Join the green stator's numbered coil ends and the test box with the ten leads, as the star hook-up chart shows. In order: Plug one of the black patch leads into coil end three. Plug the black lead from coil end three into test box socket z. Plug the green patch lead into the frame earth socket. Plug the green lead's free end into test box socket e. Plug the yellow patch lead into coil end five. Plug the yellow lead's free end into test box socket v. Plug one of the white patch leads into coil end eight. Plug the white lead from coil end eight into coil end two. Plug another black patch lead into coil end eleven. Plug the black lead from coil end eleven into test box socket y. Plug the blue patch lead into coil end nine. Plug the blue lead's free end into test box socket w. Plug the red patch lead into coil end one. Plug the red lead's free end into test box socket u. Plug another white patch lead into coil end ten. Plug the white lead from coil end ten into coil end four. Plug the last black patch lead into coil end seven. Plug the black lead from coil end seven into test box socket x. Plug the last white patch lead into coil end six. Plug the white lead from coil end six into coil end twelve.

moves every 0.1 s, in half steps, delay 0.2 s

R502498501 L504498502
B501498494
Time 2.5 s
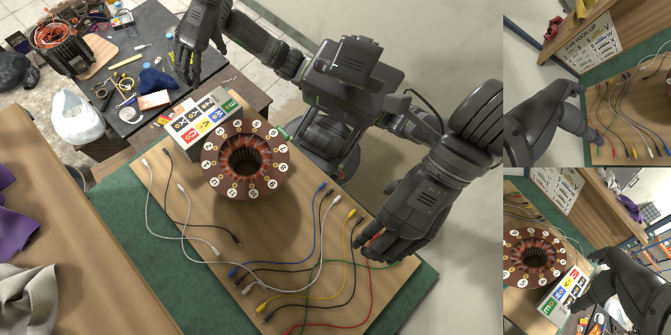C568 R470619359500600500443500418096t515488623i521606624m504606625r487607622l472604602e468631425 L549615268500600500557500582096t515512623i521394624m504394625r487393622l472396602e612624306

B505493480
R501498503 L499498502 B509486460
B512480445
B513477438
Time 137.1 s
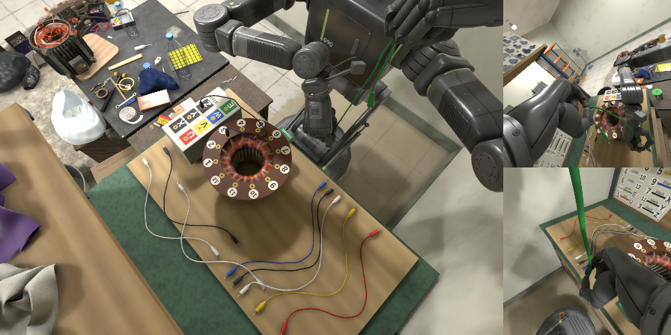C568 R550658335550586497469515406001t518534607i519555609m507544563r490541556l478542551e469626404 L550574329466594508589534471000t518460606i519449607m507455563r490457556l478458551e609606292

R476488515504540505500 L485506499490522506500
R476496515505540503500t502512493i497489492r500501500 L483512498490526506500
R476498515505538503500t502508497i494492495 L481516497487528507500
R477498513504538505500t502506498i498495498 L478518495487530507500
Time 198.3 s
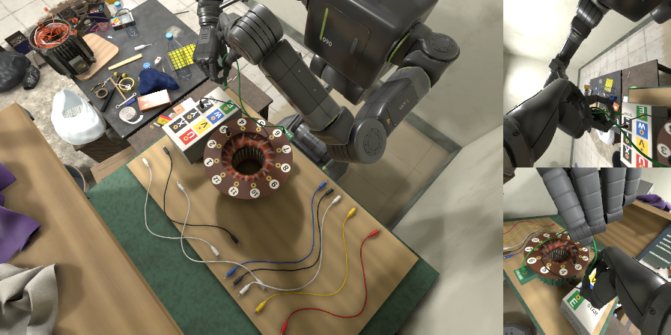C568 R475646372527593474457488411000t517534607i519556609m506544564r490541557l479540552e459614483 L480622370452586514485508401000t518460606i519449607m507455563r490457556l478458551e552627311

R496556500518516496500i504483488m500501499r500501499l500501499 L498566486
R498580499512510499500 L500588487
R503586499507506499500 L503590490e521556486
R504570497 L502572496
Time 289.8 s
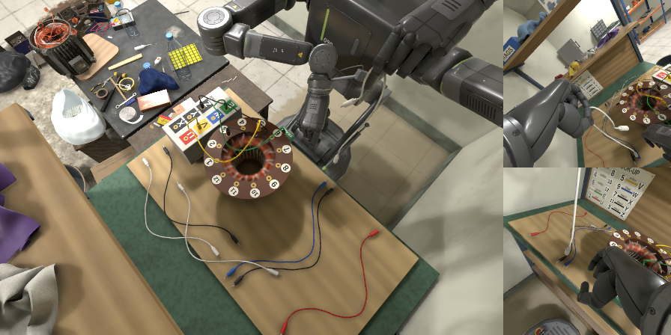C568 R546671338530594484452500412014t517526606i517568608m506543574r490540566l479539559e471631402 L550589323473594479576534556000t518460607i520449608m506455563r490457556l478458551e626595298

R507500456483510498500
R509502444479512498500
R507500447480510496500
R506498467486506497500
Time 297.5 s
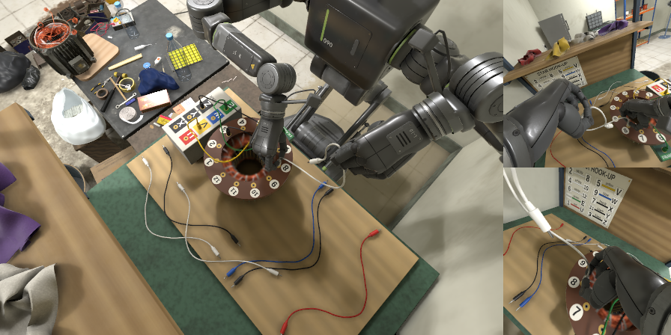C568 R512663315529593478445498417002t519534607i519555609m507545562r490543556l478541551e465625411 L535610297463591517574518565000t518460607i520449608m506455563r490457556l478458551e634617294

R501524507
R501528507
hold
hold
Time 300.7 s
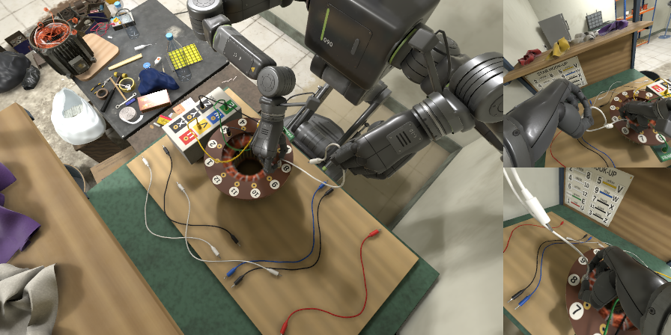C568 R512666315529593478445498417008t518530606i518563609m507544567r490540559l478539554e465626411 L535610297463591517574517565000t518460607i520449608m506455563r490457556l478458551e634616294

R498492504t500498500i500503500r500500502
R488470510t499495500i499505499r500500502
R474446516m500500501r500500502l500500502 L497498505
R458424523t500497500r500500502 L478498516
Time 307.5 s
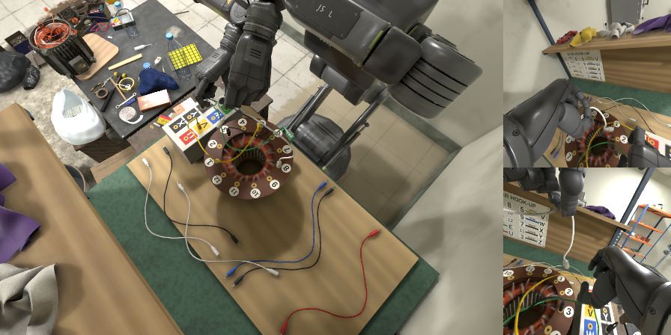C568 R471639345486585449422458453015t517526606i517568607m507544574r490540566l478539560e453621446 L483612329462591484500518598000t518460607i520449608m506455563r490457556l478458551e566583318

R512496499493514505500 L507496504500482500500e491482529
L504498502
hold
L502500501500500500500
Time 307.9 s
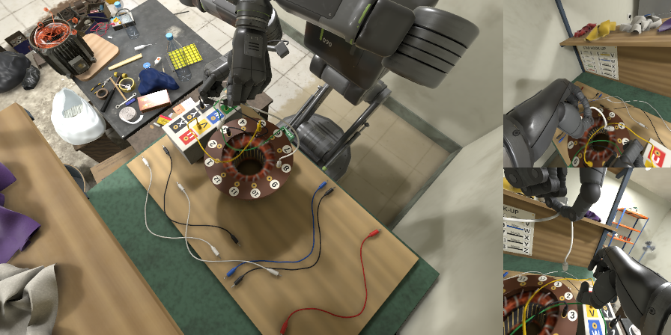C568 R473638345474580445419451468015t517526606i517568607m507544574r490540566l478539560e454621438 L484612330467591477481517597000t518460607i520449608m506455563r490457556l478458551e564577326

L502498501
hold
hold
L504498500
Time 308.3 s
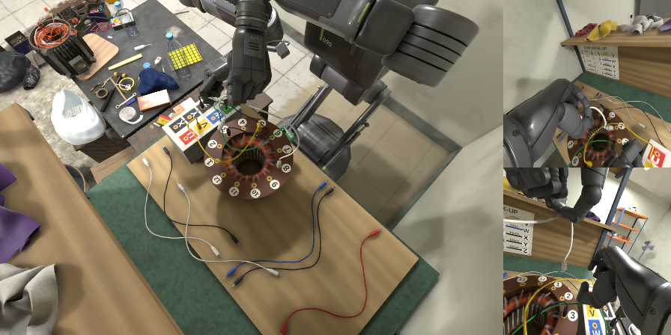C568 R473638345474580445419451468015t517526606i517568607m507544574r490540566l478539560e454621438 L484612330467591477481517597000t518460607i520449608m506455563r490457556l478458551e563577326

R503500495495502502500
R503502486484508501500
R505504473478510500500
R506502463478512500500
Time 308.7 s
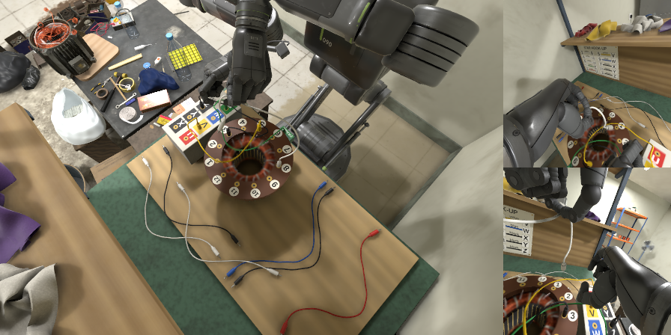C568 R473638345473579445419451469015t517526606i517568607m507544574r490540566l478539560e454621438 L484612330467591477481518597000t518460607i520449608m506455563r490457556l478458551e564577326

R509498457484508501500e513508455
R513494457490504502500e513498457
R515492463t500502500i500499500
R514494469t500505498i501495498m500500498r500500499l501500499
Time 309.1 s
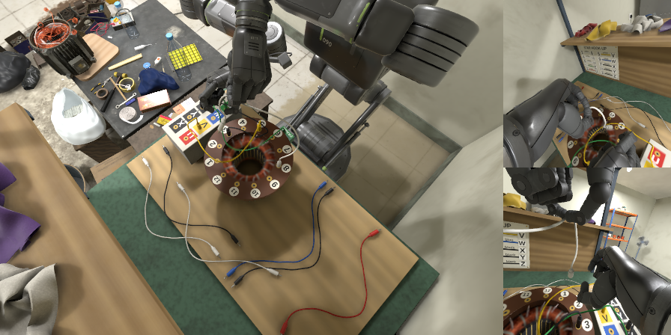C568 R473639337470571436417448482015t517526606i517568607m507544574r490540566l478539560e456625430 L484612329467591477481518597000t518460607i520449608m506455563r490457556l478458551e564577326

R509492478t500502499i500498499m499500500r500500501l501500500
Rt500499500i500500501
Rt500498501r500500501
Rm500500501
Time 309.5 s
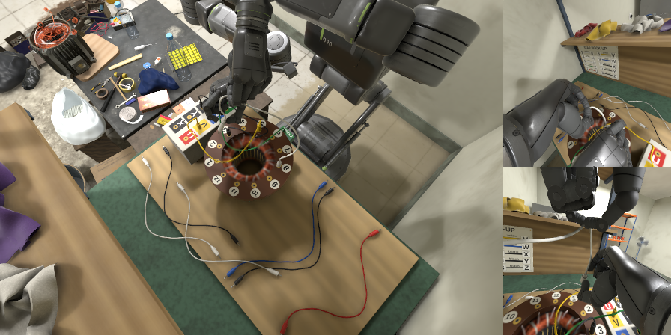C568 R476638331469569435417447483010t517529605i518565606m506544573r490540565l479539559e458624424 L484612329467591477481518597000t518460607i520449608m506455563r490457556l478458551e564577326

hold
Rt500501500i500499500
hold
Rt500505500i500495500
Ri500495500
Ri501495500
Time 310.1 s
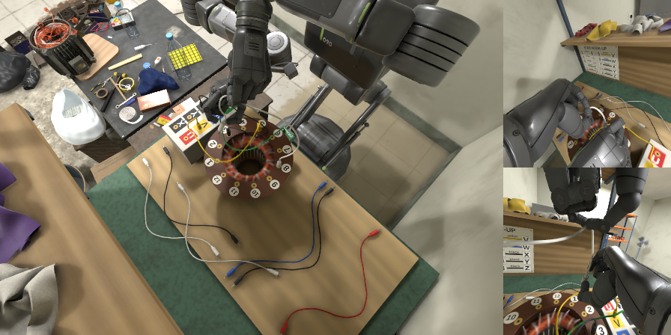C568 R476638330469569435417447483012t517528606i518566608m506544574r490540566l479539560e458624424 L484612329467591477481518597000t518460607i520449608m506455563r490457556l478458551e564577326

Rt500502500i501494500
Ri501495500
Rt500502500i500495500
Rt500503500i500494500
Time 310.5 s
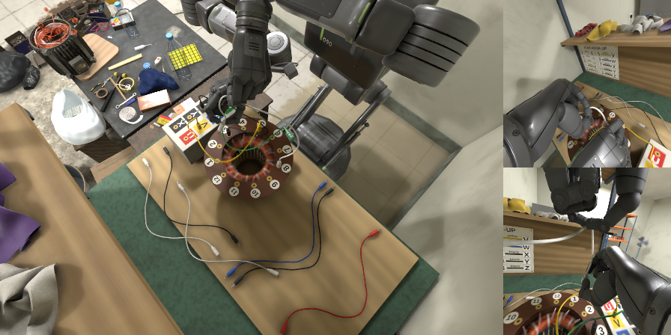C568 R476638330469569435417447483004t517533606i518559608m506544574r490540566l479539560e458624424 L484612329467591477481517597000t518460607i520449608m506455563r490457556l478458551e564577326

Rt500503500
Rt500499500i500499499
Rt501506496i502493495m500500498r500500498l500500499
Rt502512492i503488491m500500497r500500497l500500497
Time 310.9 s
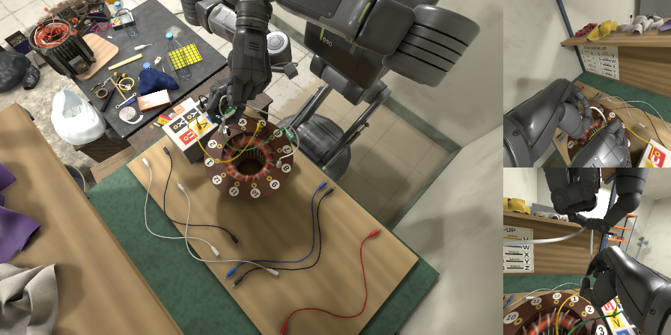C568 R476638330469569435417447483000t517534607i518555610m506544574r490540566l479539560e458624424 L484612329467591477481517597000t518460607i520449608m506455563r490457556l478458551e564577326

Rt502517490i503485489m500500497
Rm500500497r500500497l501500497
Rt502518490i504483489m500500497r500500497l501501497
Rt502518489m500500497
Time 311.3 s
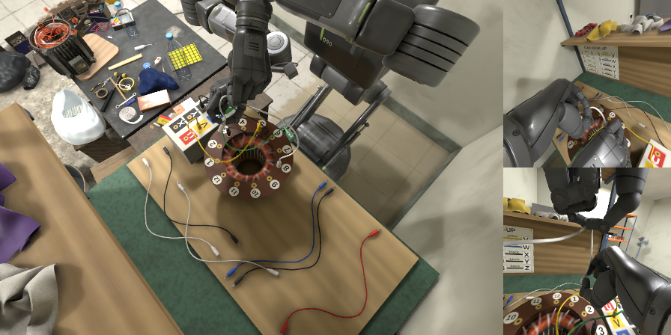C568 R476638330469569435417447483000t518534607i519555608m506544571r490540564l479539557e458624424 L484612329467591477481518597000t518460607i520449608m506455563r490457556l478458551e564577326

Rm500500497r500500497l500500498
Rm500500497l500500498
Rt501510495i502491494m500500499r500500499l500500499
Rt501500500i500499500m500500502r500500501l500500501
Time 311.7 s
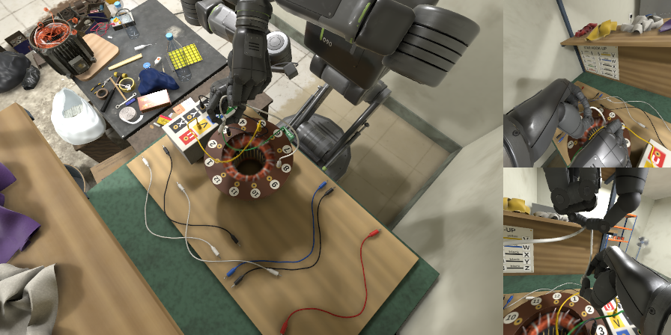C568 R476638330469569435417447483000t517534607i519555609m506544568r490540560l479540554e458624424 L484612329467591477481518597000t518460607i520449608m506455563r490457556l478458551e564577326

Rt500499500i500501500m500500502
Rt500498500i500502500
Rt500497500i500503500r500500501
Rt500494500i499509499m500500502r500500502l500500502
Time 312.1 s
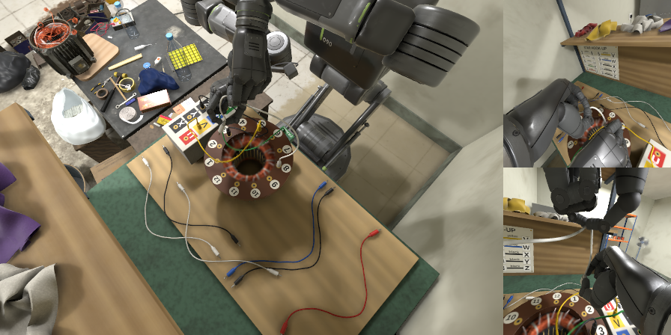C568 R476638330469569435417447483001t518533607i519555609m506544568r490540561l479540554e458624424 L484612329467591477481518597000t518460607i520449608m506455563r490457556l478458551e564577326

Rt499491501i498512499m500499503r500501503l501499502
Rt500494500i499509499m500499504r500501503l501499503
Rt500499499m500500504r500500502
Rr499500502l500500502
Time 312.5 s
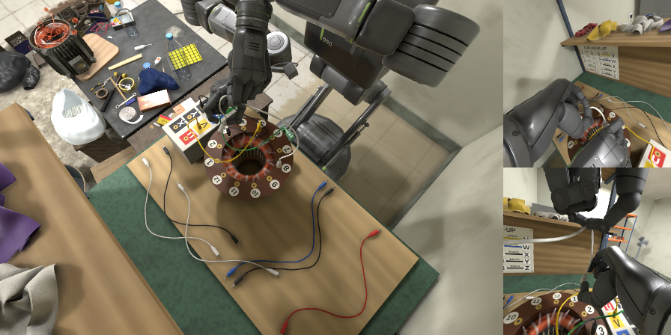C568 R476638330469569435417447483014t517526607i517565608m506543571r491540563l479539556e458624424 L484612329467591477481518597000t518460607i520449608m506455563r490457556l478458551e564577326

hold
Rl500500501
Rr500500501l500500501
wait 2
R498502517498500499500
R496506534496498500500
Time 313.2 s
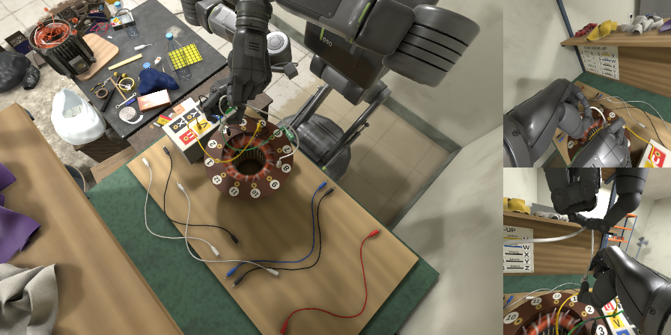C568 R476638330469569435417447483014t518526606i517568608m506543574r490540566l479539559e458624424 L484612329467591477481518597000t518460607i520449608m506455563r490457556l478458551e564577326

R493510544489494499500
R496512543486490497500
R499508529488492496500
Re493502521
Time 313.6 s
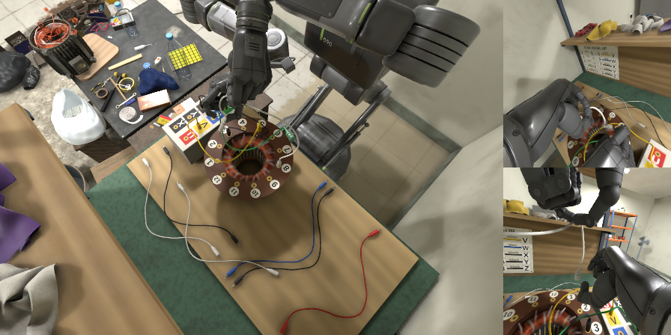C568 R474639337471566431417447484014t518526606i517568608m506543574r490540566l479539559e455628433 L484612329467591477481517597000t518460607i520449608m506455563r490457556l478458551e564577326

hold
hold
hold
hold
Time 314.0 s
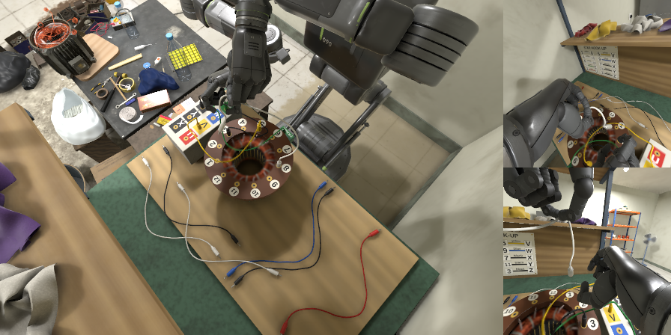C568 R474640339474564428417447483014t518526606i517568608m506543574r490540566l479539559e454629435 L484612330467591477481518597000t518460607i520449608m506455563r490457556l478458551e564577326

R504492488508504497500
R507486474515508497500
R510484464518510496500
R511488465514508496500i500499500
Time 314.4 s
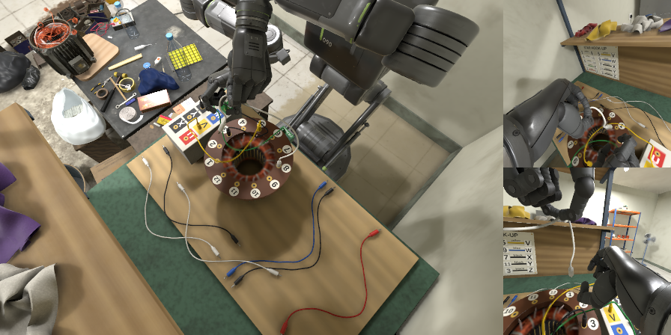C568 R474640338474566429416448483014t518526606i517568608m506543574r490540566l479539559e455628434 L484612330467591477481518597000t518460607i520449608m506455563r490457556l478458551e564577326

R511490470t500501500
R510492476
R507496488
hold
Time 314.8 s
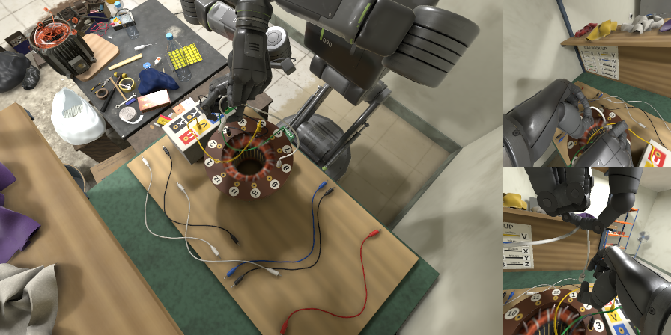C568 R476638331472572437414452483014t518527606i517567608m506543574r490540566l479539559e459624423 L484612329467591477481517597000t518460607i520449608m506455563r490457556l478458551e564577326

hold
R500498500502500501500
Rt500503499i501496498r500500499
R500498500t500502500i500498500r501500500
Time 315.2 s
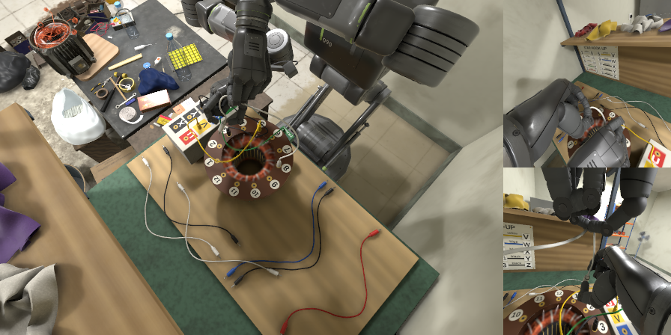C568 R476637330472573437414452483013t518527606i517567608m506543574r490540566l479539559e459624422 L484612330467591477481518597000t518460607i520449608m506455563r490457556l478458551e564577326

Rt500504500i500495500r500500501
Ri500496501r500500501
Rt500503500i501495500
Rt500502500i501495500
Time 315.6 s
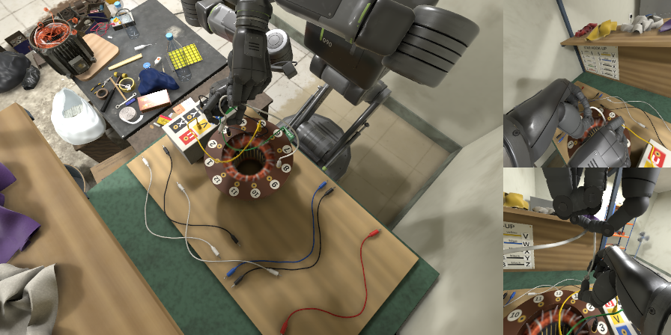C568 R476637330472573437414452482007t518531606i518562608m506543574r490540566l479539559e459624422 L484612329467591477481518597000t518460607i520449608m506455563r490457556l478458551e564577326

Rt500503500i501495500
Ri500495500
Rt500503500i500495500
Rt500500499i500498499
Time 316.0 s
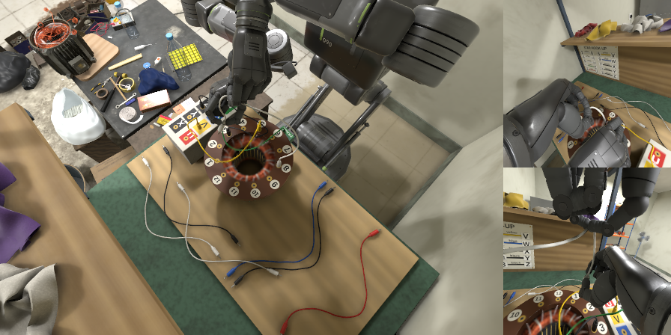C568 R476637330472573437414452482002t518534606i519557608m506543574r490540566l479539559e459624422 L484612329467591477481517597000t518460607i520449608m506455563r490457556l478458551e564577326

Rt501507496i502493495m500500498r500500498l500501498
Rt502513492i503487491m500500497r500500497l501500497
Rt502517491i503485490m500500497l501500497
Rm500500497r500500497l501501497
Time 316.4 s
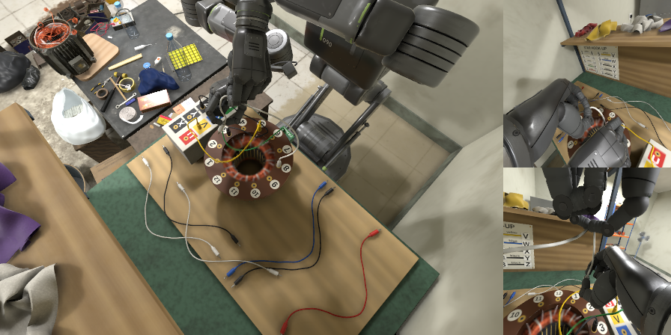C568 R476637330472573437414452482001t518533606i519556608m506544573r490540565l479539558e459624422 L484612329467591477481517597000t518460607i520449608m506455563r490457556l478458551e564577326

Rt501518490i503483489m500500497r500500497l501500498
Rm500500497r500500497l500500498
Rm500500497r500500497l500500498
R502498501500498500500 L502498501500502500500
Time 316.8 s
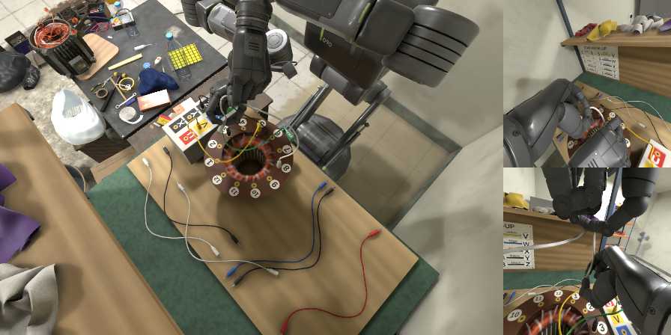C568 R476637330472573437414452482001t518534607i519555608m506544569r490540562l479540555e459624422 L484612329467591477481518597000t518460607i520449608m506455563r490457556l478458551e564577326

R499500502504490497500t502517490i503485490m500500497r500501497l500501498e492494520 L501502498500514500500e516494490
R495502504510480494500t501512493i501489493m500500497l500501498 L498508495500528500500
R494502503514474491500t501509495i501492495m500500497r500501498 L501512489500534500500
R492504503515470490500m500501498r499501498l500501499 L501518485502538501500
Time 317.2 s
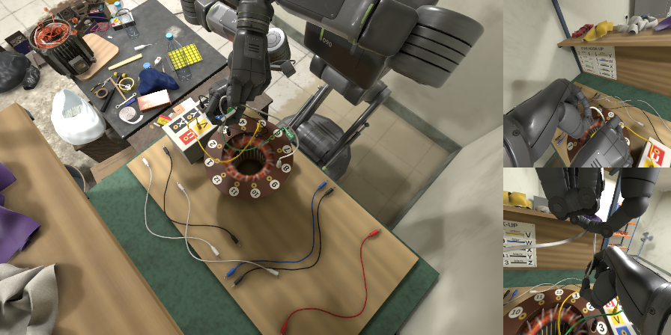C568 R476638330476574438414453478001t518534607i519555609m506544566r490541558l479540553e458624424 L484613329465591479487518598000t518460607i520449608m506455563r490457556l478458551e565577326

R490504502515470490500l500501499 L500518482501538503500
R490504502515470492500i501491494m500501499r500501499 L500518482499536502500e539518455
R492502503514470491500t501510495i502490494r500502499 L499514488500536500500e537516463
R492502503514470491500 L499512493500536500500
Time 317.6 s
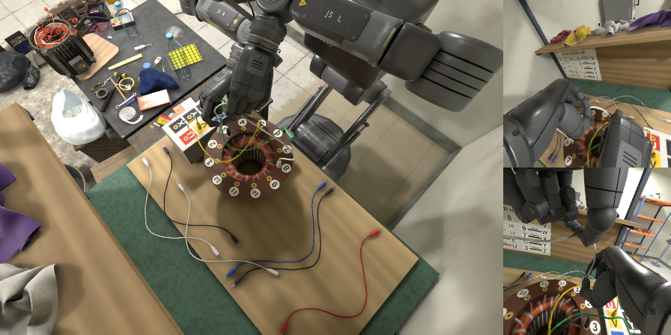C568 R474640330494582443418463456001t518534607i518556609m506545563r490542556l478542551e455624433 L483617326461591489513517598000t518460607i520449608m506455563r490457556l478458551e572580316

R494502503515470490500t501509495i502491494 L496510495500538500500
R493502501515470490500 L494506499500536500500
R492504503515470490500e498494517 L493504501500538500500
R492504503514470491500 L493504501500536500500
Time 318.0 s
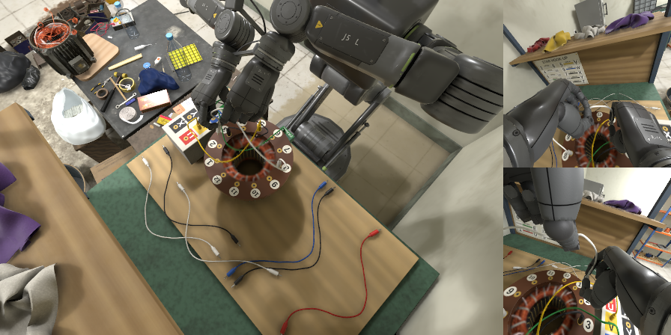C568 R473641331510587452428473436002t518534607i518556609m506545563r490543556l478542551e454624440 L482620325459591499537517591000t518460607i520449608m506455563r490457556l478458551e579583309

R493504501514470491500 L493504501501536503500
R493506501515470492500 L493506501501536503500
R494516499515470492500 L494516499500538500500e519528476
R495526497514470491500 L495526497500534500500
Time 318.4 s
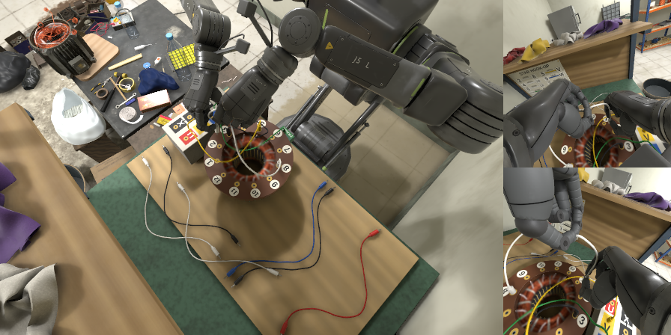C568 R472642331525590465442485420002t518534607i519556609m506545563r490543556l478542551e453623442 L480621326460591510559518579000t518460607i520449608m506455563r490457556l478458551e584589304

R495546497514470491500 L496546498500522500500
R497562496514474491500 L498564499
R499566497510482494500 L498568499
R501558498504490497500 L500556500502500501500
